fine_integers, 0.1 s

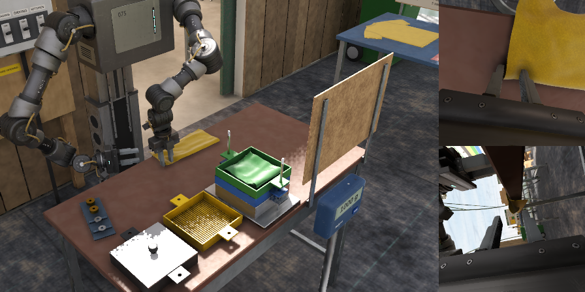R 231 -135 0, 49 87 -1, 0 -1 -100, 36. L 361 -84 13, 1 6 -100, 9 99 6, 28. Base. Camera 1528 -982 1049, -58 60 -55, 71 70 1
23065,-13547,-14,-15486,3980,-4000,3590,36051,-8359,1348,1478,31297,981,2805,0,0,0

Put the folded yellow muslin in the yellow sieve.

23088,-13544,-1,-15489,3982,-3999,3591,36058,-8193,1037,1482,31281,1134,2401,-5,0,3
